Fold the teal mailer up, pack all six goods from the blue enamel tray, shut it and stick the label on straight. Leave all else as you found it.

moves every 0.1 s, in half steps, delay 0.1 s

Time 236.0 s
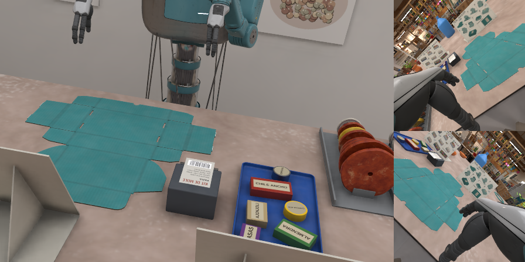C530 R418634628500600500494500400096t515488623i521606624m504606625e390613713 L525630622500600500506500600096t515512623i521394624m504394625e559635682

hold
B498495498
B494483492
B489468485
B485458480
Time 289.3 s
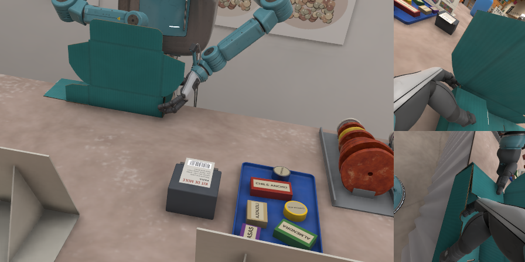C530 R458676633454588506567540438095t516491622i521595627m504607625e395623668 L488668596408539501481453586074t515498624i521409626m504409625e577594642

Ri504504499
Ri504505498
Ri504506498 Lt499497500
Ri504505499
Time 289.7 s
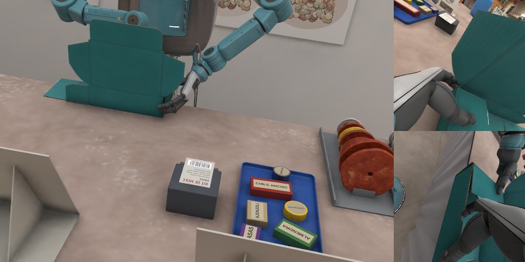C530 R458676633454588506567540438095t516491622i521595627m504607625e395623668 L488668596408539501481453586074t515498624i521409626m504409625e577594642

Ri504503500
hold
Ri503503500m501502499
hold
Ri503504499 Lt498498500
Ri503505498m500501500
Ri503505499
Ri503503500
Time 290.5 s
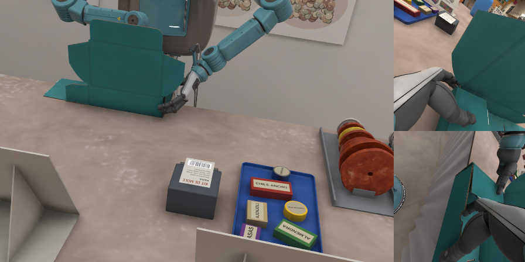C530 R458676633454588506568540438096t516491622i521595626m504608624e395623668 L488668596408539501481453586074t515498624i521409626m504409625e577594642

Rm500500501
hold
Rm500499501
Ri503504499
Ri503505499
Rm500499501
Ri502506499
Rm500498501
hold
R495494503509498505500t499508503i501498500m500493501
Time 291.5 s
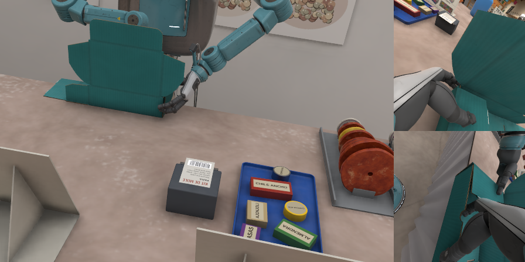C530 R458676633454588506568540438095t516491622i521595627m504608625e395623668 L488668596408539501481453586074t515498624i521409626m504409625e577594642

R496454507510496503500t499507502i500494499m500487500
R505416505509488498500i500493499m500489500
R512404508509478490500t500501500i500499499m500489500 Lt498497500
R527420499509472484500t500499500i500500499m500495500
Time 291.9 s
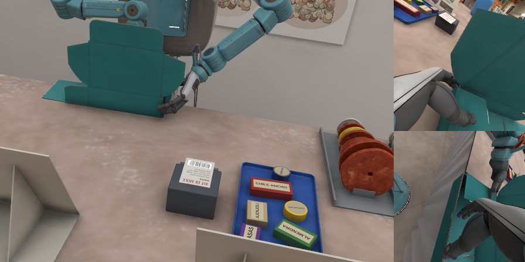C530 R458665634455589507572541444080t515498624i521589626m504595625e394619666 L488668596408539501481453586074t515498624i521409626m504409625e577594642

R547444482509470482500m500496500
R562464466509470482500t501516501i499490500m500497500
R569480461507470481500t500502500i500500501m500498500
R574492467508470479500t500502500 Lt497498500
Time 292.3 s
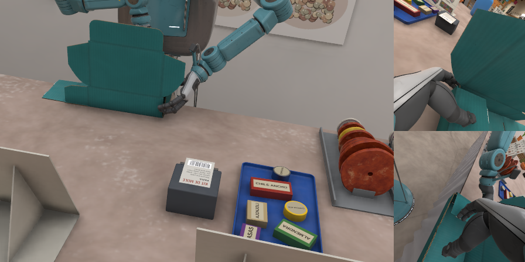C530 R469654630466594504587534464068t515504625i521585625m504589625e398614662 L488668596408539501481453586074t516497624i521409626m504409625e577594642

R578500474508470479500t500500499i500501500m500499500
R572520479505476483500t501518499i500489499m500494499
R559550483503486490500t500499500i500501500m500501500
R536564489499494489500t499500500i500499500m500497500e523526507
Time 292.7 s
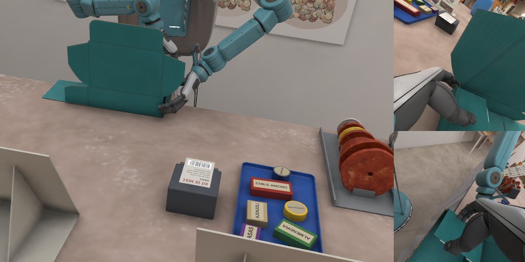C530 R486656625477597504596523484057t516511625i521582625m504586625e410615658 L488668596408539501481453586074t516498624i521409626m504409625e577594642

R512556495497498482500t499502500i500496500m500495501
R496544499496500478500t500502499i500501499m500495500
R494536500496500478500t500503500i500503500m500500499
R496532501497500481500t500504500m500501500 Lt501501500
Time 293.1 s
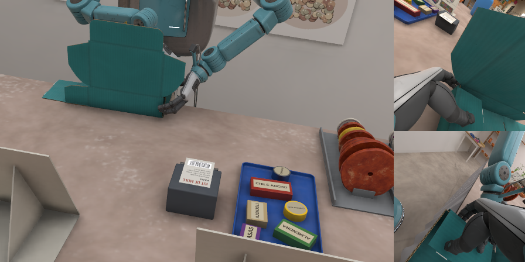C530 R489668624491600502599509486060t515509624i521585625m504583625e410623663 L488669596408539501481453586072t513496624i521409626m504409625e577594642

R498528499496502484500t500505500 Lt502502500
R500524500497502489500
R504522501t500499500
R506520500t500505500i500496500m500497500
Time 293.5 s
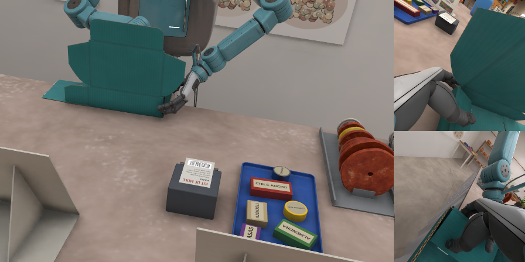C530 R490672623500600500599500485058t515513624i521587626m504585626e408626666 L488669596408539501481453586074t515497624i521409626m504409625e577594642

R506520502t500506500i500495500
R504518501
R504516499t500506499i500496499m500497499
R506514500t500505499i500496499m500496499
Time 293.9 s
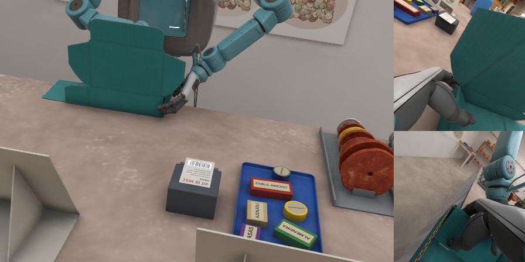C530 R491675623500600500599500485050t515517624i521582626m504582626e409628666 L488669596408539501481453586074t515498624i521409626m504409625e577595642

R506512500t500505500i500497500m500496500
R506510500t500504500i500498500m500497500
R506510500t500504500i500497500m500497500
R506510500t500504500i500497500m500497500
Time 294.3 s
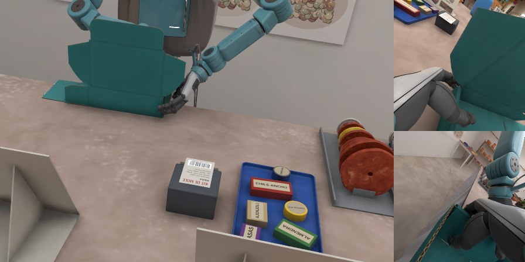C530 R492677623500600500599500485042t515521624i521578625m504577625e411628666 L488669596408539501481453586074t515498624i521409626m504409625e577595642

R506508500t500504500i500497500m500497500 L502500499
R506504500t500505500i500497500m500496500 L505496497500504500500
R506500502t500506499i500496500m500496500 L509492496499512502500e508492502
R508498502t500507499i500496500m500496500 L512490495499518502500
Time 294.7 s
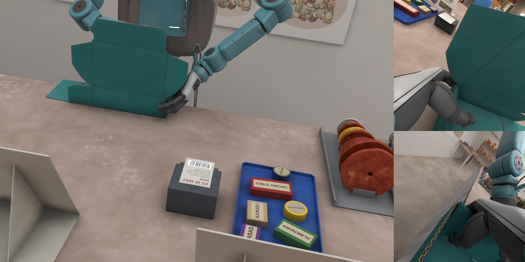C530 R494678623500600500599500485035t515524624i521574625m504574625e412629666 L489668596408539503483453587074t515498624i521409626m504409625e578594643

R508496500t501509498i500495499m500495499 L514492496500522500500
R508496500t501510498i500494499m500495499 L511494497500522500500
Rt501510498i500494499m500495499 L511498497500522500500
Rt500510498i500494499m500495499 L511498497500522500500e515534519
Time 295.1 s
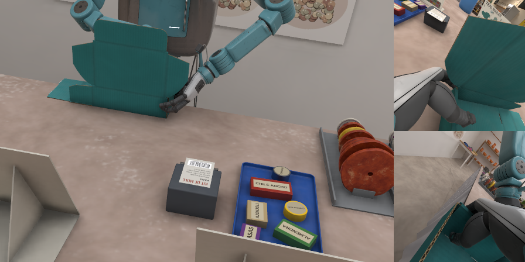C530 R495678623500600500599500485027t516529623i521570625m504571625e413629666 L491666596409538517497453588074t515498624i521409626m504409625e581596645

Rt500510498i500494499m500494499 L513498499500520500500e513538520
Rt500510498i500493499m500494499 L511500499500514500500e508528515
Rt501511497i500492499m500494499 L504500499500508500500e503514505
Rt501513496i499491498m500493498
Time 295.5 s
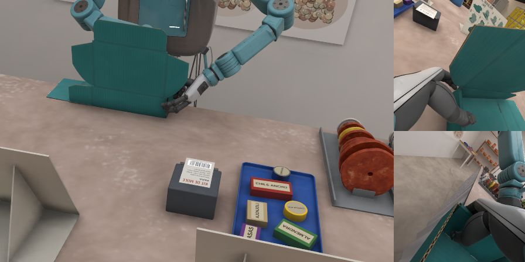C530 R495678623500600500599500485021t515532623i521568625m504568625e414628666 L494666596412538529508453588074t515498624i521409626m504409625e584602648

Rt501515496i499490498m500492498
Rt501516495
Rt502518494i500489497m501492497
Rt502519493i500488496m501491497
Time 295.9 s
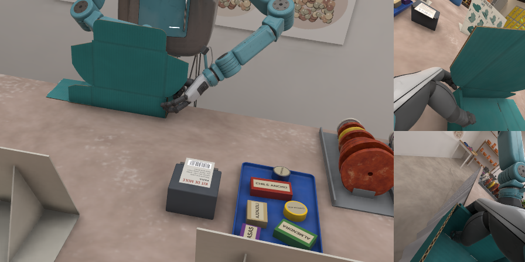C530 R495678623500600500599500485020t515532624i521566625m504567625e413629666 L494666596413539529509453588074t515498624i521409626m504409625e584603648

hold
Rt502521492i500488496m500491497
L499500504
Rt502521492i499487496m500491497
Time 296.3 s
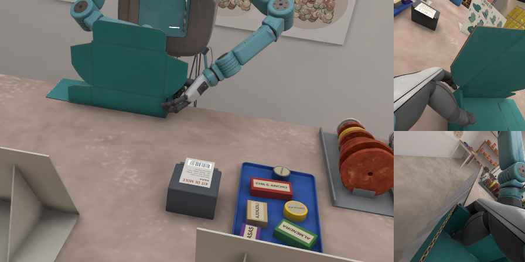C530 R495678623500600500599500485017t516534623i521565624m504566625e413629666 L494666596412538529509453588074t515498624i521409626m504409625e584603648

hold
Rt502521492i499486496m500490497
Rt502521491m500490496
Rt502522491i500486495
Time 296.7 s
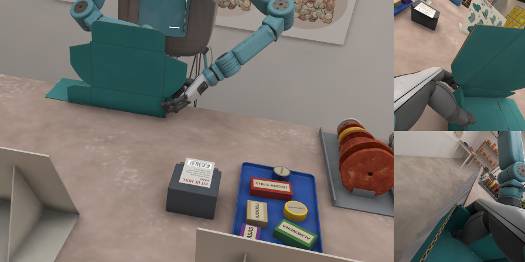C530 R495678623500600500599500485010t516538622i521562624m504562624e413629666 L494666596412538529509453588074t515498624i521409626m504409625e584603648

Rt502519492i500488495m501492497
Rt502520491i499487495m501491497
Rt503522490i499486495m501490497
Rt503523489i499485494m500490496
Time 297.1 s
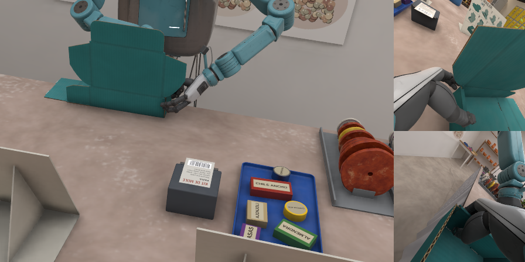C530 R495678623500600500599500485004t516541622i521559623m505560624e413629666 L494666596412538529509453588074t515498624i521409626m504409625e584603648

Rt503525488i499483493m500489495
hold
Rt503527487i500482493m500488495
Rt504528486i500481492m500487494
hold
Rt504530484i499480491m501487494
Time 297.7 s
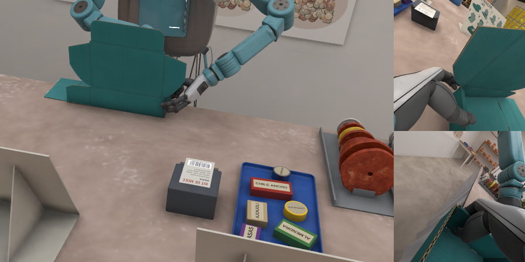C530 R495678623500600500599500485003t515541622i521559624m504560624e413629666 L494666596412538529509453588074t515498624i521409626m504409625e584603648

hold
hold
hold
Le504510507
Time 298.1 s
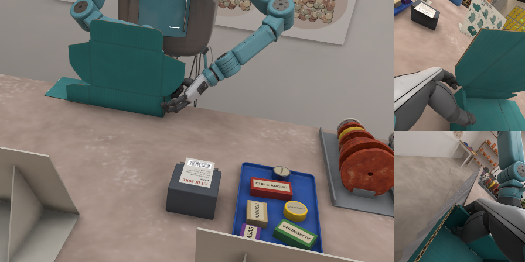C530 R495678623500600500599500485003t518540623i526558624m504559624e413629666 L494666596412538529509453588074t515498624i521409626m504409625e584603648

Le506522514
L502500501e508530517
Le507532519
Le505536520
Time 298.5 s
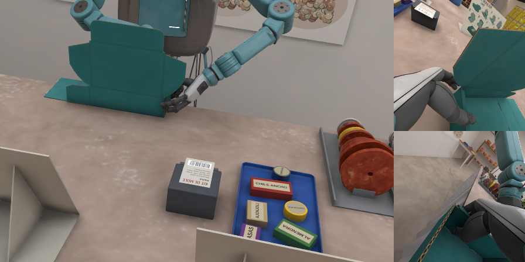C530 R495678623500600500599500485003t518540623i526557624m504559624e413629666 L494666596413539529509453588074t515498624i521409626m504409625e585608651

Le502538521
Le500542523
Le495544524
Le493544525
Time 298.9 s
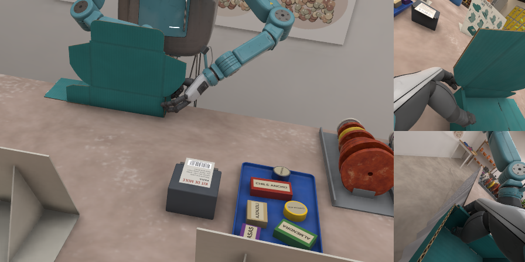C530 R495678623500600500599500485003t518540623i526557624m504559624e413629666 L494666596413539529509453588074t515498624i521409626m504409625e585615655

Le489546526
Le484548527
Rt502531483i493480490m501487494 Le482548528
Le476548526
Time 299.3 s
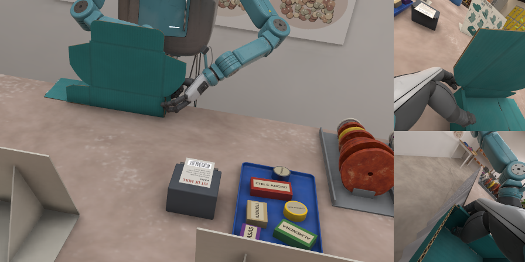C530 R495678623500600500599500485003t518540623i526557624m504559624e413628666 L494666596413539529509453588074t515498624i521409626m504409625e583625660

Le471548527
Le468546526
hold
Le490512507
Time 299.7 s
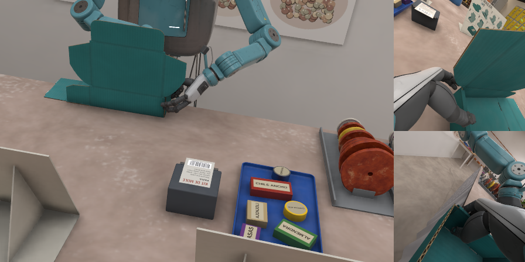C530 R495678623500600500599500485003t518540623i527557624m505558624e413628666 L494666596412538529509453588074t515498624i521409626m504409625e576636667

hold
hold
Ri493479490
L501500498499498498500
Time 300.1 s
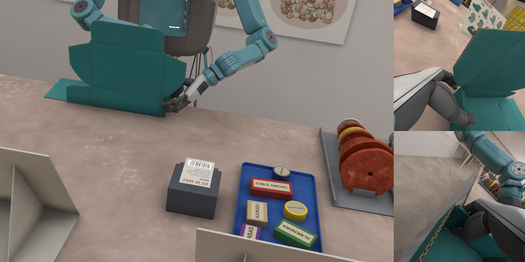C530 R495678623500600500599500485003t518540623i527557624m505558624e413628666 L494666596412538529509453588074t515498624i521409626m504409625e575636667

L501496496493496490500
Rt504531483i498480490 L502494494488492482500
L502494492487492480500
R499498498 L503492490487492480500
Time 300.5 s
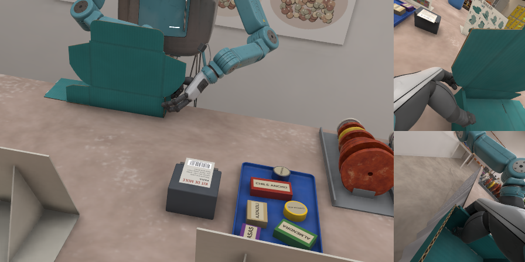C530 R495678623500600500599500485003t516540623i522558624m504559624e413628666 L494666595415546525503457590074t515498624i521409626m504409625e577635667

R498500491500502500500i495479489 L500492492490492478500
R499500483500504500500 L500492492490490478500
R499500481500506500500 L500492494487492480500
R499498481500506500500i500481491 L500494494487492480500
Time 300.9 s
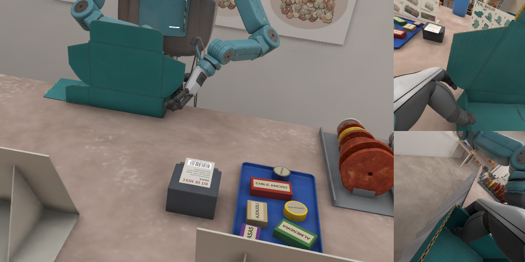C530 R495678621500600500599500483003t516540623i520558624m504558624e414628666 L495665593422561515490465593074t515498624i521409626m504409625e577634665

R499500481500506500500 L501496496488492482500
R501500484500506500500 L501502498492494485500
Ri495479489 L500512500
Rt501522490i495484492m500492496 L500518500499500498500
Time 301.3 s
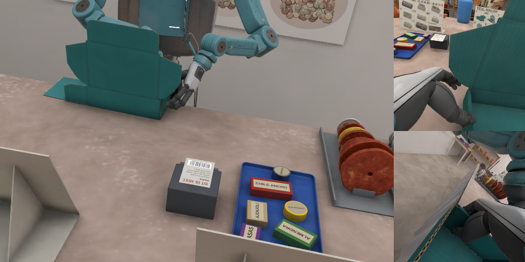C530 R495678618500600500598500479003t518540623i526557624m505558624e416627665 L495664592430571505481475595074t515498624i521409626m504409625e576635665

R500500500t500505498i499497499m500498499 L502522501
Rt501499500i502501500m500501500 L499524502
Rt501499500i501502500m500501500
R502496499t500499500i501502500m500502500 L495514503t494495501
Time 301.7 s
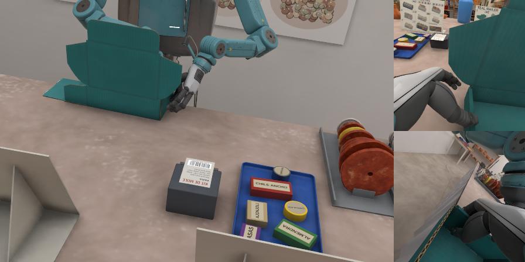C530 R495678617500600500598500479007t517537623i525559624m505559625e416627665 L495667592430572505481475595078t520502624i521409626m504409625e575635665

Rt500499499i501502500m500503500 Lt493494501
Rt499493499i500506500m500506500 L495514503t492493501
Rt498492500i498505501 L493514504t492492501
Rt498492501m500503501 Lt492492500
